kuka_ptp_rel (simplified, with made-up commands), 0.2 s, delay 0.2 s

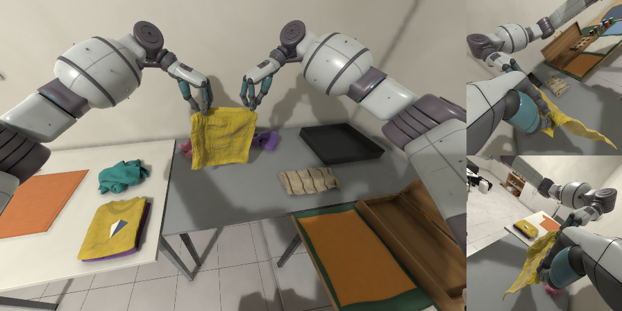R joints 109 42 -65 75 121 -89 -64, 782 -192 1147, -2 15 -99, -17 97 15, 0, tips 21 50 152, 31 60 154, 6 61 153. L joints 109 27 -65 73 116 -85 -58, 785 8 1145, -3 -14 -99, 26 96 -14, 0, tips 21 -45 154, 29 -66 155, 4 -63 156. Torso joints 451. Base. Head -10 42. Camera 213 -15 1414, 73 -13 -67, -17 -98 0

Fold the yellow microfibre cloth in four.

; hold
